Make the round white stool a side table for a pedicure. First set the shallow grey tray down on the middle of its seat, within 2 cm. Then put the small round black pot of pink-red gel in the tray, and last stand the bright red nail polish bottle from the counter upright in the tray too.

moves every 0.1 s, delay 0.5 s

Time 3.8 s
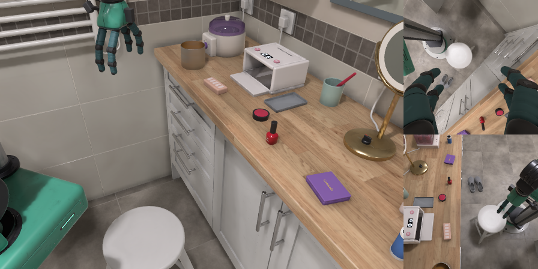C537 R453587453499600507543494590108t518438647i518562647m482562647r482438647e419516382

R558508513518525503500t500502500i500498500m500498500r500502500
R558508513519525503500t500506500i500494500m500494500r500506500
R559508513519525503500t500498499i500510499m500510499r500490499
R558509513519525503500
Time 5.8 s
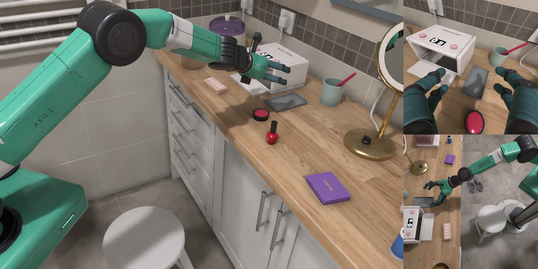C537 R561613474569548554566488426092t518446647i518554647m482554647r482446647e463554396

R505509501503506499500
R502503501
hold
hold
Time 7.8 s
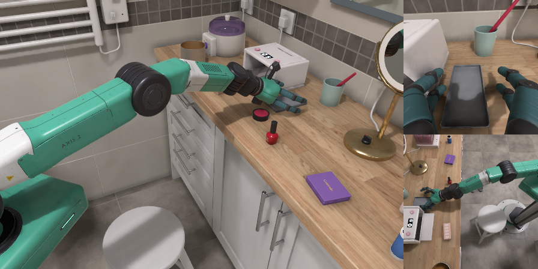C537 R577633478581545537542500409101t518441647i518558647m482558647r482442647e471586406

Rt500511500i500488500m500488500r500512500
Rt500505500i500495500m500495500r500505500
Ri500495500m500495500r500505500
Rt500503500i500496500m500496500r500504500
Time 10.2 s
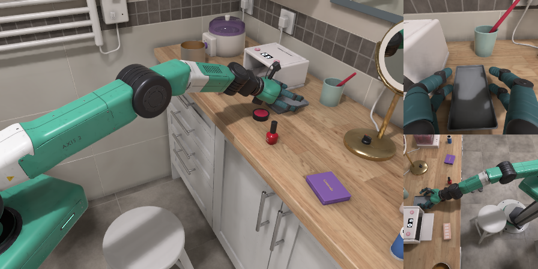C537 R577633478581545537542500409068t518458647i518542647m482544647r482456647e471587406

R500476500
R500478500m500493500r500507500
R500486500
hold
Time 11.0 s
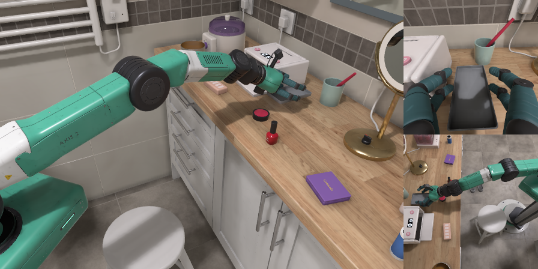C537 R577622478581545538543500409068t518458647i518542647m482544647r482457647e470582405

R497498499499501500500
R494495497499503500500
R488490495500505500500m500492500
R483488493500507500500m500491500r500509500
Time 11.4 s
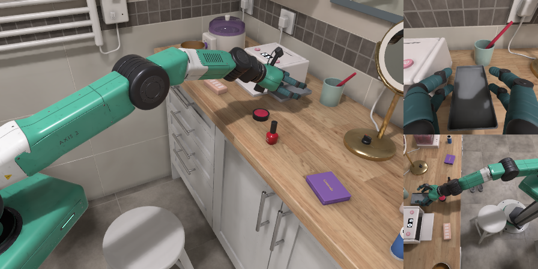C537 R577621478581545538542500409068t518458647i518542647m482543647r482457647e470581405

R473484488500510500500
R464482484500513500500r500509499
R453482479500515500500m500491499
R448486476500517501500
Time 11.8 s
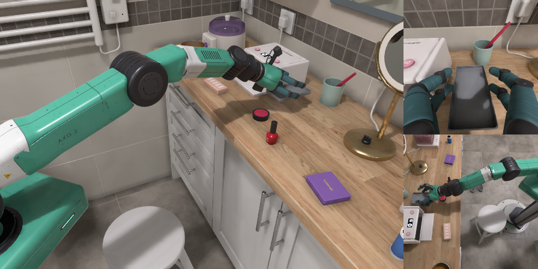C537 R575620477582546535539500408068t518458647i518542647m482543646r482457647e468577405

R445490474500518501500m500490499r500509499
R444494473499518501500
R443498473499517501500r500510499
R443500473499517501500
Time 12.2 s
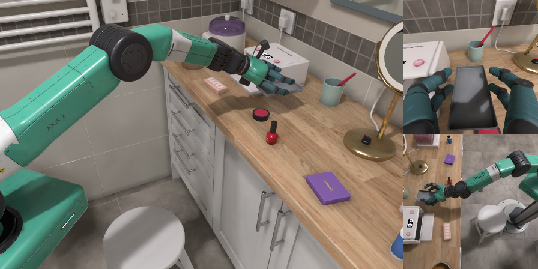C537 R562613471586545522525500403068t518458647i518542647m482543647r482457647e459559406

R444501473500516500500m500490499
R444501473499516500500
R443501473499515501500m500489499
R443501473499515501500r500511500
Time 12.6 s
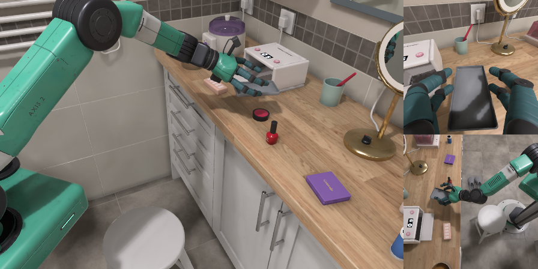C537 R540610461589545503503500400068t518458647i518542647m482543647r482457646e445545406

R443503473500514501500
R444505473500513501500
R444510474499512501500
R445515474499512501500
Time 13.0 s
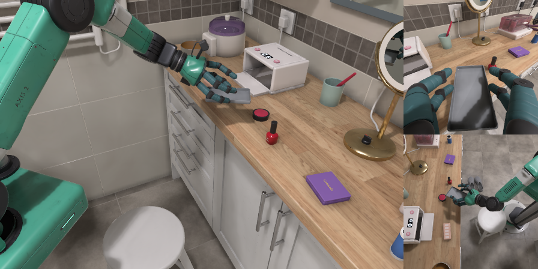C537 R521610452589545487486500401068t518458647i518542647m482543646r482457646e436539406

R446522475499511501500
R449527475500510501500r500512499
R453534477499509501500
R456541479499508501500m500488500
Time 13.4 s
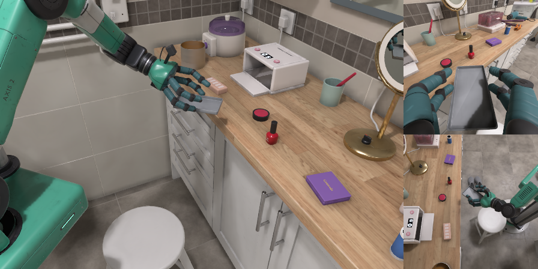C537 R497611441585545472468501405068t518458647i518542647m482543646r482457647e423533406

R461547482499507501500
R466551483500506501500
R472554486500504501500m500488499r500512498
R476556488
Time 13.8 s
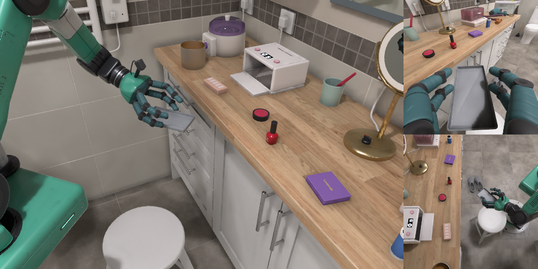C537 R477621431581545462457501410068t518458647i518542647m482543646r482457647e415534410

R480558490
R483560492r500513499
R487561494
R490561495m500488498
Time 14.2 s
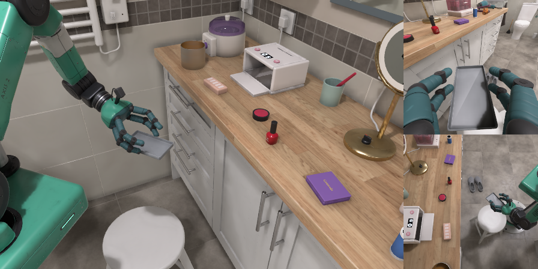C537 R463640425578545456451500413068t518458647i518542647m482543647r482457647e409544420

R492562496
R494562497
R496561498
R498561499m500487499
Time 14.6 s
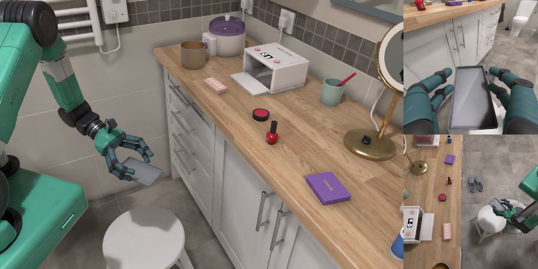C537 R456663422577545455450500413068t518458647i518542647m482543647r482457646e406562431

R499561500
R500560500r500514499
R500555500
R500550499
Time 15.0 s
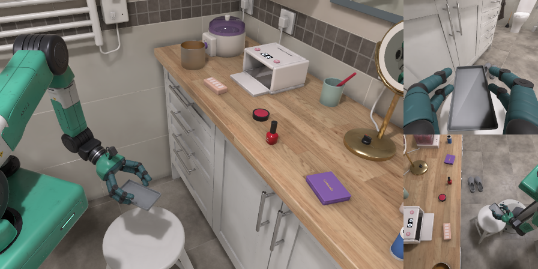C537 R454684421577545455450500413068t518458647i518542647m482543646r482457646e405578437

R500542500
R500535500
R500528500
R500521500
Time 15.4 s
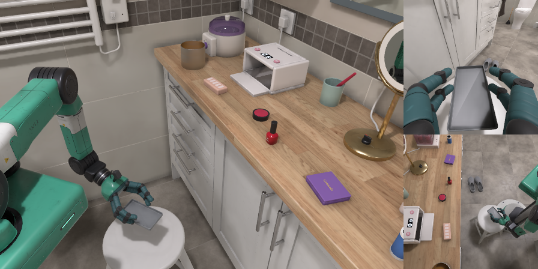C537 R453711421577545455450500414068t518458647i518542647m482543646r482457646e405607440

R500512500r500514499
hold
Rm500486499
hold
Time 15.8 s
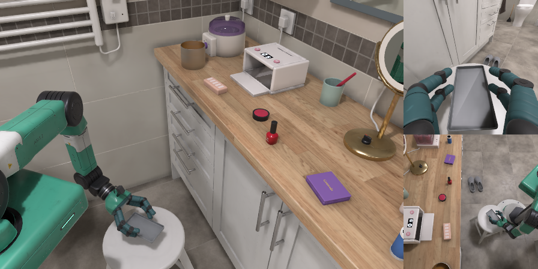C537 R453724421577545455450499413068t518458647i518542647m482543646r482457646e404619439

Rr500515499
R500502500
R500506500500501500500
R500511500
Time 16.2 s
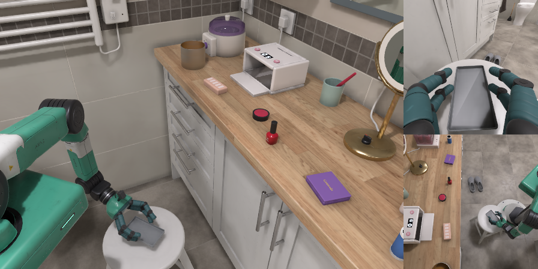C537 R453728421577546455450500413068t518458647i518542647m482543646r482457646e404625438

R500514500m500494500r500505500
R500514500m500508501r500491501
R500511500m500511501r500488501
R500508500
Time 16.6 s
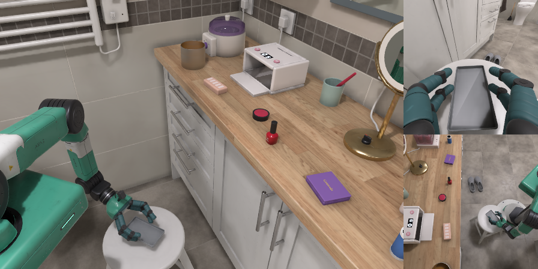C537 R453729421577546455450500414068t518458647i518542647m482539646r482462646e404626438

R500506500m500505500r500495500
Rr500494500
Rr500493500
Rr500492501
